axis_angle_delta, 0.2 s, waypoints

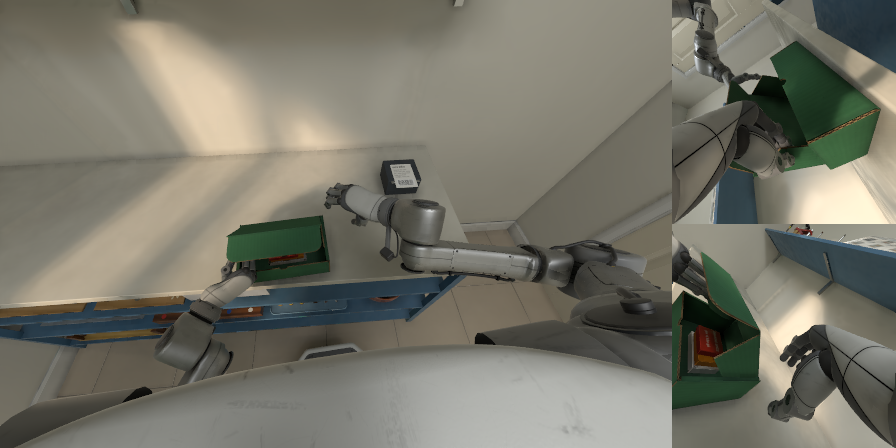R 495 -80 966, 43 23 -87, 55 70 45, 65, tips 12 10 134, 25 91 135, 6 91 135, -11 92 132. L 441 201 924, 99 10 -7, -10 99 -9, 0, tips 17 -42 134, 26 -56 136, 6 -56 135, -12 -56 131. Base. Head -8 56. Camera 122 -11 1478, 55 -8 -83, -14 -99 0

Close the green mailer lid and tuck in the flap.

right position: 0.6 2.1 2.4; rotation: 0.28 0.92 -0.28 9.9; gripper: 6.5; thumb: 0.0 0.0 0.0; index: 0.0 0.0 0.0; middle: 0.0 0.0 0.0; ring: 0.0 0.0 0.0
left position: 0.1 0.0 -0.1; rotation: -0.92 -0.39 -0.01 0.2; gripper: 0.0; thumb: -0.5 -2.7 -1.3; index: -0.3 1.2 -0.5; middle: 0.0 0.5 -0.2; ring: 0.0 0.6 -0.3
base: 0.0 0.0 0.0
head: 0.0 -0.2
